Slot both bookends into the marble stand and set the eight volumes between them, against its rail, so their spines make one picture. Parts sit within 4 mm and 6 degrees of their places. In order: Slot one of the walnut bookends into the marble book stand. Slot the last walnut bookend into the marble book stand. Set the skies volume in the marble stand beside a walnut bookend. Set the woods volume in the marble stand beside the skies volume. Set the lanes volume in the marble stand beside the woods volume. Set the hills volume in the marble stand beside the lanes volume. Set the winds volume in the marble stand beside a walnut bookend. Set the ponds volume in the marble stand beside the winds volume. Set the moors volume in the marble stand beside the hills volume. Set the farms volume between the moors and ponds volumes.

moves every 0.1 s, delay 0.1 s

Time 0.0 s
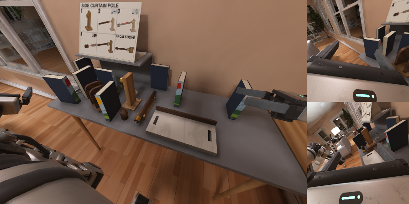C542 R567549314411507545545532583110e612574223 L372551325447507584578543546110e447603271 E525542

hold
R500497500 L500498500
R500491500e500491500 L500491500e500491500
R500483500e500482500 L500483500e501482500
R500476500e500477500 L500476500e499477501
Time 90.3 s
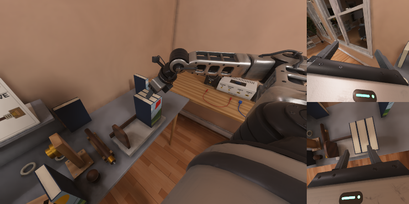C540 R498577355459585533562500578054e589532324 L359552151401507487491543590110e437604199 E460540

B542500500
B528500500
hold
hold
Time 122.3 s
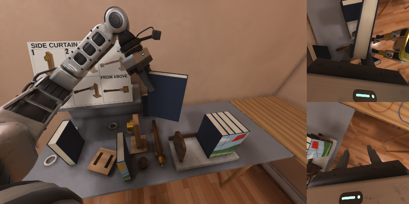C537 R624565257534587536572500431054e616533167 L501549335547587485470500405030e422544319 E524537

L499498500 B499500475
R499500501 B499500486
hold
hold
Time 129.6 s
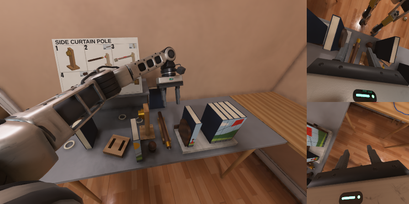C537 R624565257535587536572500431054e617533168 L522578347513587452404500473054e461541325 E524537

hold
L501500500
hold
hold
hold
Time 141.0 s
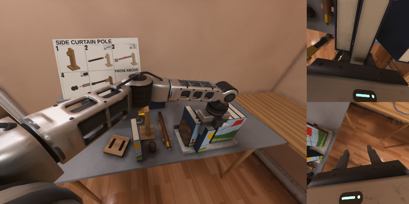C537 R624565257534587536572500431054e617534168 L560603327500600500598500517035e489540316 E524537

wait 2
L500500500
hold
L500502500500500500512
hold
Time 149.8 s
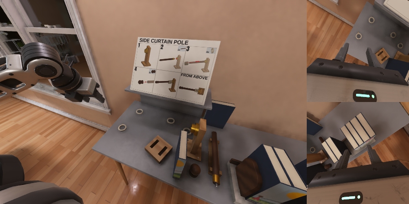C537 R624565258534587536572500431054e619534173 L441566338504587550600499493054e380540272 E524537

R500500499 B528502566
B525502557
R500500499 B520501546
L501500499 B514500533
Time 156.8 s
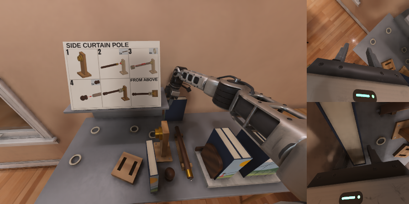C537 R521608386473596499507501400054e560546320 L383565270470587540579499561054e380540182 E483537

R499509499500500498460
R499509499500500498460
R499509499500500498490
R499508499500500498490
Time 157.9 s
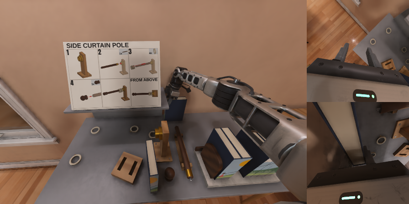C537 R521608386472596498507500400033e561546320 L383565270470587540579499561054e380540182 E483537

R506461494501494498500
R512447490501490499500
R516443487500487500500
R515444487500486500500
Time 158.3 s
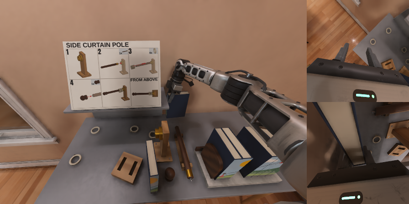C537 R524593382474597496518500402033e570538319 L383565270470587540579500561054e380540182 E483537

R515444486500486500500
R515444486500487500500
R515444486500487500500
R515445486500486500500
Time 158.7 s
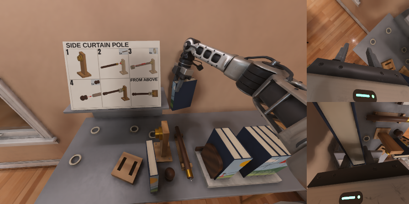C537 R531570376475596490536500407033e575528317 L383565270470587540579500561054e380540182 E483537

R515445486501486499500
R515447487501487499500
R512455489500490500500e498474496
R508466492500492500500e498476494
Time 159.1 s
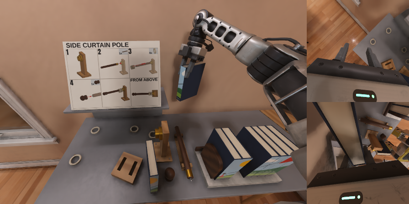C537 R537548371477596486554500416033e576518316 L383565270470587540579500561054e380540182 E483537

R505481496e499484496
R502493499501498499500
hold
R500498500
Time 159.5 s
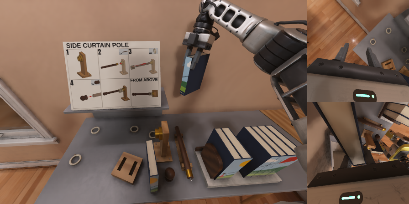C537 R539542369478596484559500419033e576515315 L383565270470587540579500561054e380540182 E483537

hold
hold
R500498499501500498500
hold
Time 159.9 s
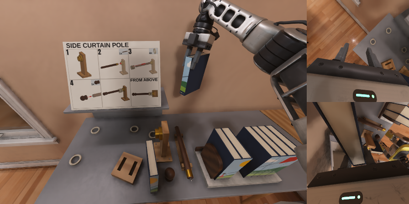C537 R539542369478596484559500419033e576514315 L383565270470587540579500561054e380540182 E483537

R500497499
hold
R500498500
hold
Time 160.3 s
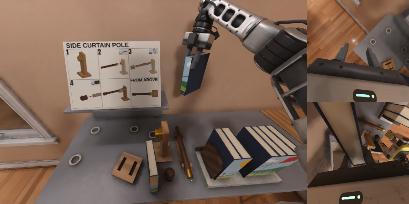C537 R539542369479596484559500419033e576514315 L383565270470587540579500561054e380540182 E483537

B497500500
B487500500
B474500500
B461500500
B450500500
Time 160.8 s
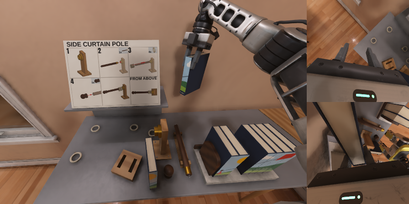C537 R539542369479596484559499419033e576514312 L383566270470587540579500561054e381539179 E483537

B442500500
B437500500
B436500500
B438500500
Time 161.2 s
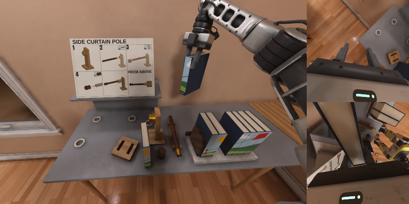C537 R539542369479596484559500419033e577514312 L383565270470587540579500561054e381540179 E483537

B444500500
B452500500
B462500500
B475500500
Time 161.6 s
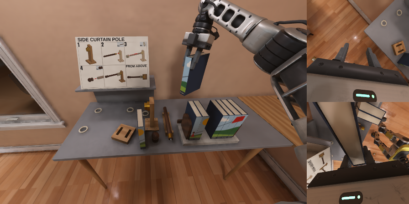C537 R539542369479596484559500419033e576514314 L383565270470587540579499561054e380540181 E483537

B488500500
hold
hold
hold
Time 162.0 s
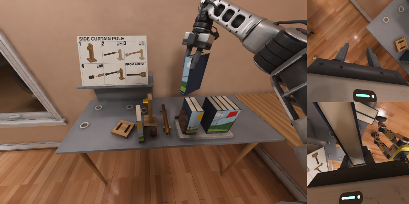C537 R539542369479596484559500419033e576514315 L383565270470587540579500561054e380540182 E483537

hold
hold
hold
R506498495501495499500
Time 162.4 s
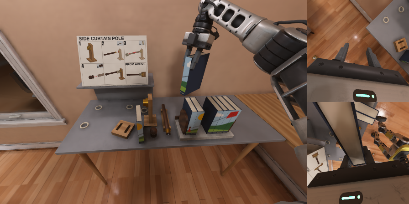C537 R539542369479596484559500419033e575514315 L383565270470587540579500561054e380540182 E483537

R513498488501490499500e515496494
R519497483500485499500e520493489
R522497480500482500500e522491488
R524498479500481499500e523491486
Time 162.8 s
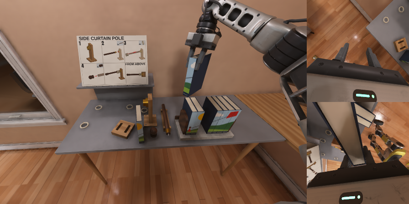C537 R545542364482596481571500430033e583512311 L383565270470587540579500561054e380540182 E483537

R525498479500481499500e522491485
R524498479500481499500e521491483
R524498480501480499500e520491483
R524498480501480499500e519491483
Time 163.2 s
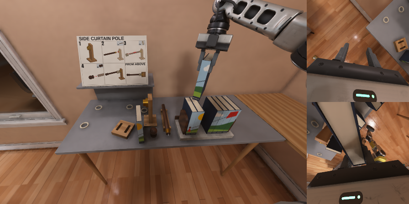C537 R555542355488596476588499453033e593509305 L383566270470587540579500561054e380540182 E483537

R524497480500481500500e518492483
R524499480500481500500e518496483
R523501481501481500500e518499484
R522507482501481499500e518503485
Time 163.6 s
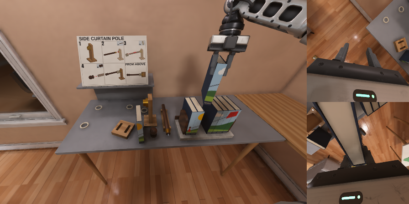C537 R565542346495596473598500480033e601507298 L383566270470587540579500561054e380540182 E483537

R520515484500481499500e517508487
R515531488500485499500e516515490
R510545493501491500500e515520492
R505553497501496500500e511519495
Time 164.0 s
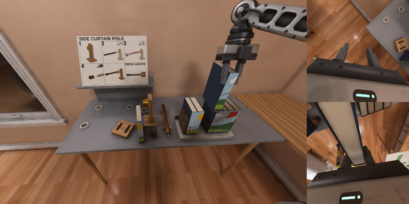C537 R573556340503596472600499506033e608513294 L383566270470587540579500561054e380540182 E483537

R502554500e507517498
R501553501
R502551501501500500500
R502546501
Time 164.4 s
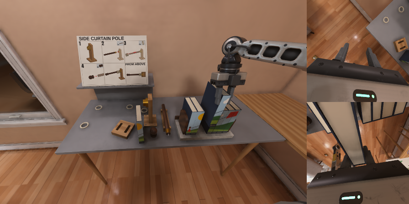C537 R574577340503596472600499507033e610521294 L383566270470587540579500561054e380540182 E483537

R503539501
R504533501
R503527501
R502515501
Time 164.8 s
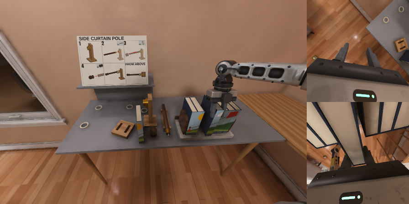C537 R576594340503596472600499507033e609525295 L383566270470587540579500561054e380540182 E483537

hold
hold
hold
R500498500501500501500
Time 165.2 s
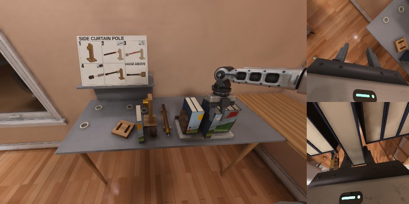C537 R576597341503596472600499507033e609525295 L383566270470587540579500561054e380540182 E483537

hold
hold
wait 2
R499498501
R499498502
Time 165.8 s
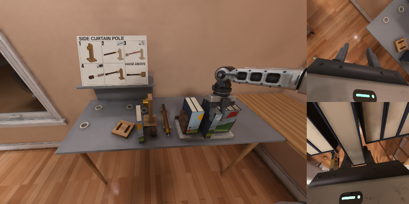C537 R576597341502596472600500507033e609525295 L383566270470587540579500561054e380540182 E483537

hold
hold
hold
R502504503
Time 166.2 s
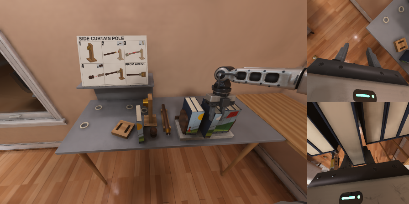C537 R576597341502596472600500507033e609525295 L383566270470587540579500561054e380540182 E483537

R503510506502500500500
R503510505
R502506502
R502503501
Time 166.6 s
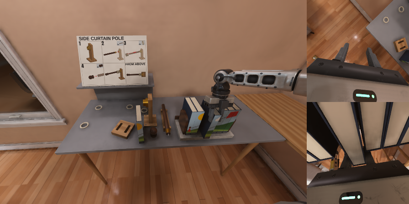C537 R577601342502596473600500507033e608526296 L383566270470587540579500561054e380540182 E483537

R501502501
R500501501
hold
hold
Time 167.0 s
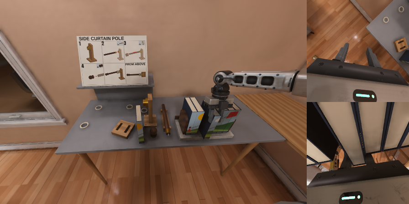C537 R577602343502596473600500507033e608527297 L383566270470587540579500561054e380540182 E483537

R500501499500500501512
hold
hold
R500500500
